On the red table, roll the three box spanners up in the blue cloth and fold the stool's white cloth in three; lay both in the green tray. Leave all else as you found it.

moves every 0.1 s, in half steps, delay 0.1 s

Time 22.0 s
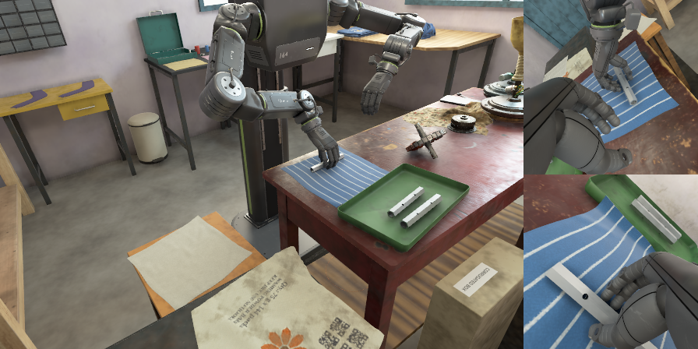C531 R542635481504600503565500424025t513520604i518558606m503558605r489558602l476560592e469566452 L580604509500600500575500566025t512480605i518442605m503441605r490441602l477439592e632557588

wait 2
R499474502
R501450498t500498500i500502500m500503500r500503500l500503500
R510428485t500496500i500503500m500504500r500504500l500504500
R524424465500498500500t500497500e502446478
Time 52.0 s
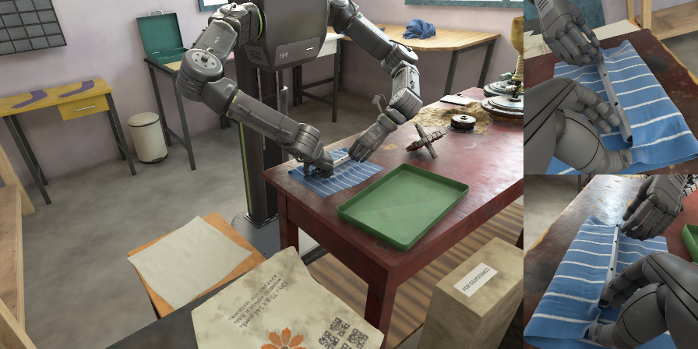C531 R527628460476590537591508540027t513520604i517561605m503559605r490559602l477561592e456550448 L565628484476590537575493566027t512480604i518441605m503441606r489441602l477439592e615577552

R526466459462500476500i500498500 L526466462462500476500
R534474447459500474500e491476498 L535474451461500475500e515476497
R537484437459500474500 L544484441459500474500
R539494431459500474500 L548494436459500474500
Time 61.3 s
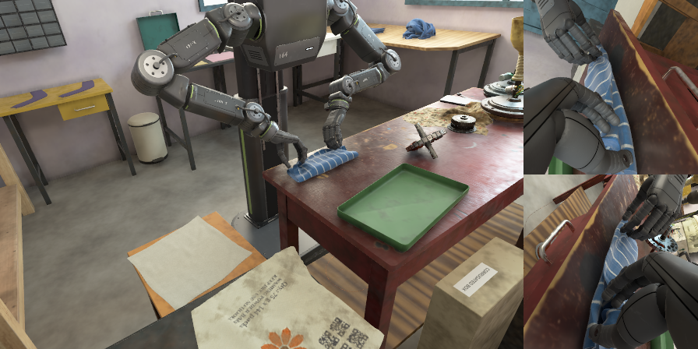C531 R515632478524590464591492541028t512519605i518559605m503560605r490560602l477562592e424552466 L552632503524590464573508568028t513481605i518440606m503440605r490440602l477438591e613589585

hold
R494488498508500506500t500499500i500501500m500501500r500501500l500501500 L506490505508500506500t500501500i500499500m500498500r500499500l500499500
R488478493517500511500 L514478509518500513500
R485466487524500518500 L519464511526498519500
R483460483530502520500 L525456508532496521500m500501500
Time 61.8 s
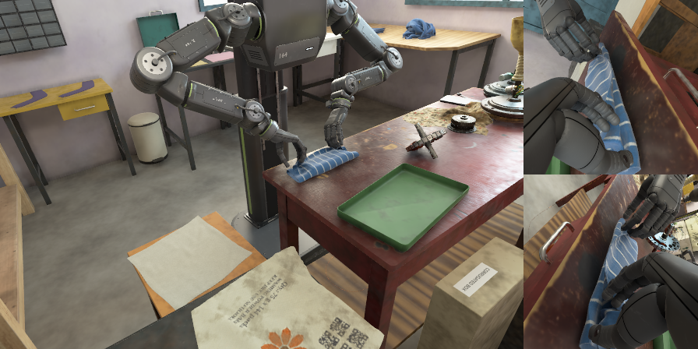C531 R513630477519593470591494541029t512519605i518560605m503560605r490561602l477563592e424549465 L554630504520593470572507569030t513482605i518440606m503438605r490439602l477438592e616586584

R492450475531510518500 L531446497532488524500e541450469
R503444466533520517500 L538440482529480524500e537450465
R512438458531526516500 L541434472528472526500e529456465
R518436453531530516500 L545432465525468523500
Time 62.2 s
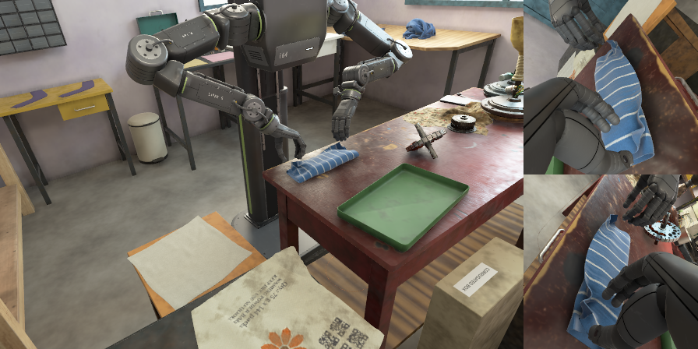C531 R512622473508598485594497533030t512518605i518560605m503561605r490561602l477563592e423543465 L559621503509599487565504575029t513482605i518439606m503439605r490439602l477438591e622579579

R527438455528534513500 L553438468522462521500
R539440460525538511500e526480475 L559444473518458515500
R556450471518540507500e541490466 L567454483511454509500
R569458480510544503500e552496460 L570462491506454505500
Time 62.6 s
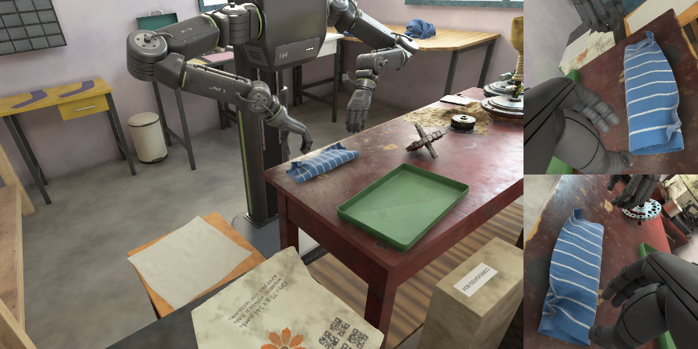C531 R518612465500600499599500512030t512518605i518560605m503561605r490561602l477563592e426540462 L569612498500600500545500589029t513482605i518439606m503439605r490439602l477438591e625574577

R581466490504546501500e564504454 L573470496500452503500
R586468494500546500500 L575472497500452500500
R590470495498546499500 L575474500500452500500
R590470495498546499500 L575474500500450500500
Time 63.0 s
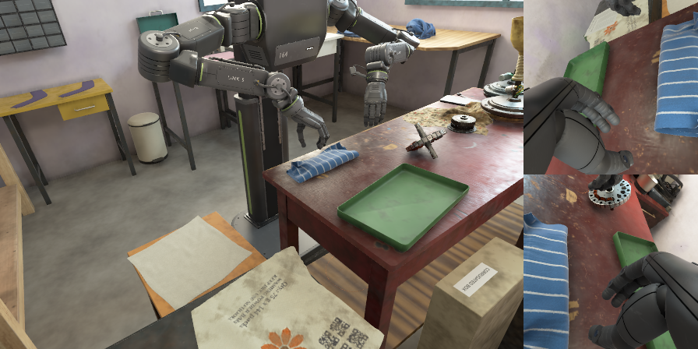C531 R530608464499600500600501490030t512518605i518560605m503561605r490561602l477563592e437541455 L579608497500600500524500597029t513482605i518439606m503439605r490439602l477438591e627571582

R589470496500546497500 L575474500500450500500
R585472498500544497500 L574476499500452500500
R571476499501538498500 L562478500500460500500
R555482499500530500500 L550482500500468500500
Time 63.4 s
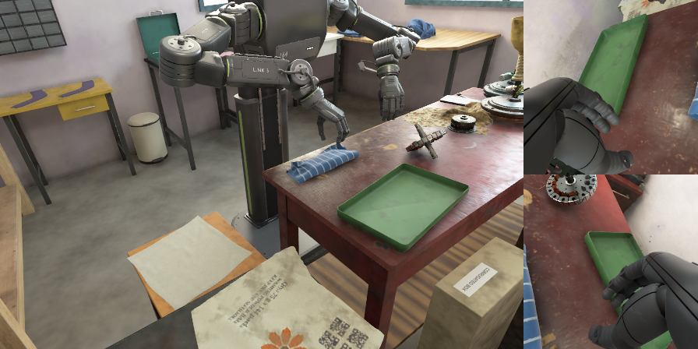C531 R544603463499600500594501465030t512518605i518560605m503561605r490561602l477563592e451543449 L591604497499600500496500600029t513482605i518439606m503439605r490439602l477438591e628568586

R534488500 L531488500498478499500
R517492501498510499500
R504496501
hold
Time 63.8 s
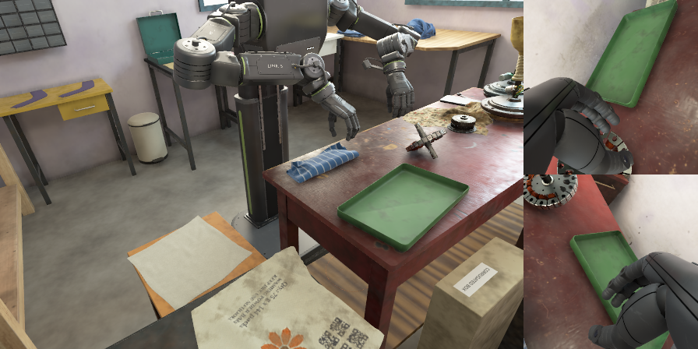C531 R548602463500600500591500460030t512518605i518560605m503561605r490561602l477563592e456544447 L594603497499600499489501599029t513482605i518439606m503439605r490439602l477438591e628568586

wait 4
R497500500
hold
hold
hold
